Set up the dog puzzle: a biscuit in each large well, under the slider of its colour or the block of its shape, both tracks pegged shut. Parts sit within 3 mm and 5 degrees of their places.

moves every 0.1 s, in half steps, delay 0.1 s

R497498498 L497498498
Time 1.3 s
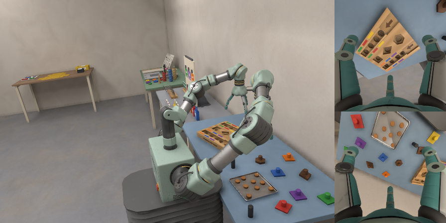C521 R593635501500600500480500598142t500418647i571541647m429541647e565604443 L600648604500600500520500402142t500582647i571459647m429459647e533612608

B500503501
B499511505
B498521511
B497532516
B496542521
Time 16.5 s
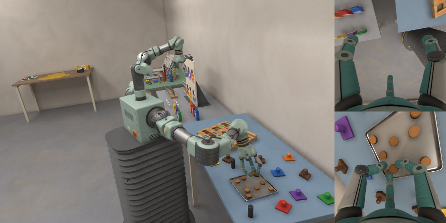C521 R586689502527594478428535560022t500484646i519510646m482509646e526630460 L517608711500600500547500412142t500582647i571459647m429459647e451571701

R499484627500472500500e581464559
R497492630500472500500e586462568
R497496630500472500500e587458577
R498496628500470500500
R498496628500472500500
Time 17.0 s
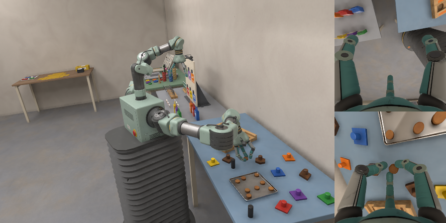C521 R586687531532593484416536542022t500484646i519510646m482509646e544622475 L518608711500600500547500412142t500582647i571459647m429459647e451571702

R500496630500472500500
R500498630502472501500
R500498630503470500500
R498498628502470501500
R500496630501470498500
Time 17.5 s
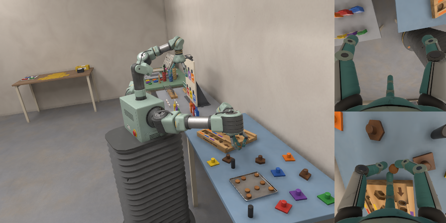C521 R587688561534594492409535522022t500484646i519510646m482509646e560618497 L518608711500600500547500412142t500582647i571459647m429459647e451571702

R500496630500472500500
R500496630501472498500e539494612
R500498630500472500500e532492612
R501496628501470498500
R501498628500470500500
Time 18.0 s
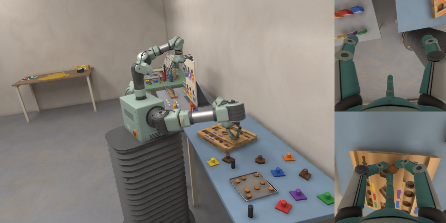C521 R587687588535594498406535503022t500484646i519510646m482509646e568617518 L517608711500600500547500412142t500582647i571459647m429459647e451571702

R501496628503470500500
R498498628502472501500
R499496627503472500500
R499496627501472498500
R501496628501472498500
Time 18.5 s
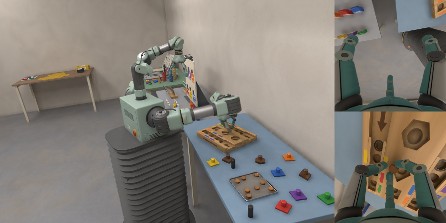C521 R588687621534594508409535479022t500484646i519510646m482509646e570618548 L517608711500600500547500412142t500582647i571459647m429459647e451571702

R501498628500470500500
R500498625501470498500
R501502608501470498500
R500504584501474498500
R500502548503482500500
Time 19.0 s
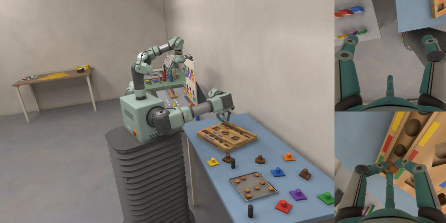C521 R588688648532594514416535459022t500484646i519510646m482509646e565621570 L517608712500600500547500412142t500582647i571459647m429459647e451571702

hold
hold
hold
hold
hold
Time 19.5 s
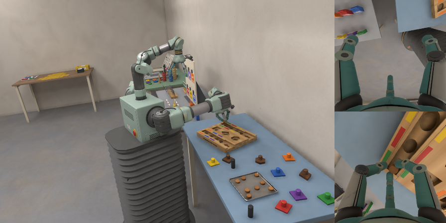C521 R588688651531594517417535456022t500484646i519510646m482509646e565622571 L517608711500600500547500412142t500582647i571459647m429459647e450571702

hold
R500498497
R499498494
hold
hold
hold
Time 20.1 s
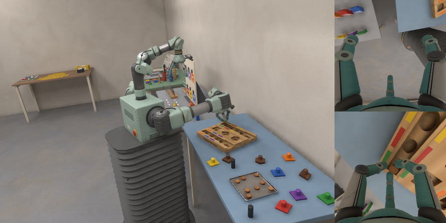C521 R588689651531594517417535456022t500484646i519510646m482509646e565622571 L517608711500600500547500412142t500582647i571459647m429459647e451571702

hold
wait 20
R502508497
R505518497
R505522497
R502516497
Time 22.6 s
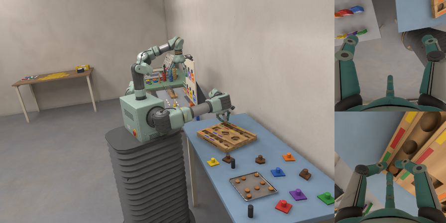C521 R589691651531594517417535456022t500484646i519510646m482509646e565624571 L517608711500600500547500412142t500582647i571459647m429459647e451571702

hold
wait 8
Rt500499500i498500499m502500499
Rt500494501i501502500m499502500
Rt500490501i504503501m496504501
Ri504503501m495504501
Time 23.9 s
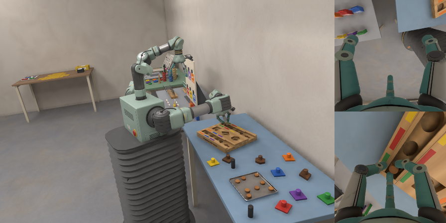C521 R589693651531594517417535456024t500482646i519510646m481509646e565624571 L517608711500600500547500412142t500582647i571459647m429459647e451571702

Rt500495500m496503500
Rm498501500
hold
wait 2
R497478498t500499500i501501500m499501500
R497462490
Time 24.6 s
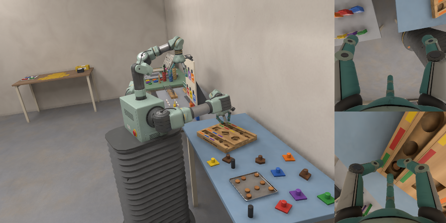C521 R589692651531594517417535456037t500474647i523513647m477513647e565624571 L517608711500600500547500412142t500582647i571459647m429459647e451571702

R498456460500502500500t500499500
R498468422
R500480388
R499490372500502500500
R499494366
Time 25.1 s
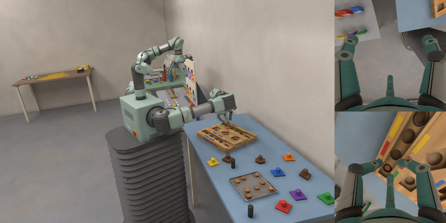C521 R589686637532593517417536457039t500473647i524514647m476514647e568619560 L517608711500600500547500412142t500582647i571459647m429459647e451571702

R496498367
R496498367499502502500
R497498368
R497498368499504502500e486496379
R497498368e477494380
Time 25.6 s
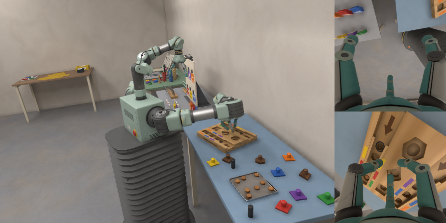C521 R589685607532593516416536458039t500473647i524514647m476514647e570618530 L517608711500600500547500412142t500582647i571459647m429459647e451571702

R497498368
R496498367500502500500
R496498369
R496498369500502500500
R496498369
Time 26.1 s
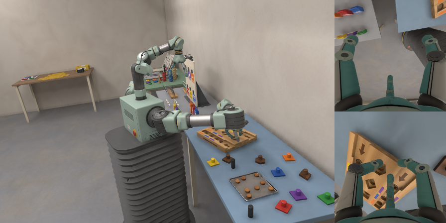C521 R588686573532593516416536460039t500473647i524514647m476514647e559619495 L517608711500600500547500412142t500582647i571459647m429459647e451571702

R497498368498502499500
R497498368498504499500
R496498369
R496498369
R496498369499502502500
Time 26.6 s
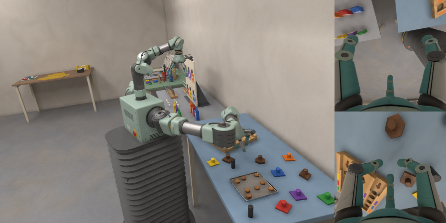C521 R588686543533593515415536461039t500473647i524514647m476514647e540625470 L517608711500600500547500412142t500582647i571459647m429459647e451571702

R496498369
R498496371500502500500
R496496369500502500500
R496498369e414532457
R496500369498502499500e419534467
